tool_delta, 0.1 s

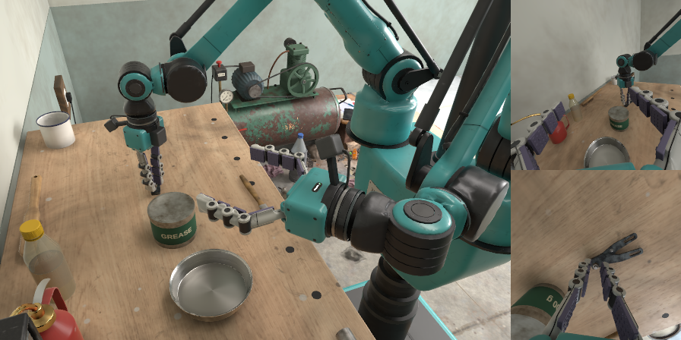R -243 581 753, 0 100 0, 42 0 91, 19. L -37 328 438, -85 7 53, 53 -5 85, 116. Camera 619, 0 59 81, 100 -1 0

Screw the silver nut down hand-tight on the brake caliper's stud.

R500500501500500483500 L500500500
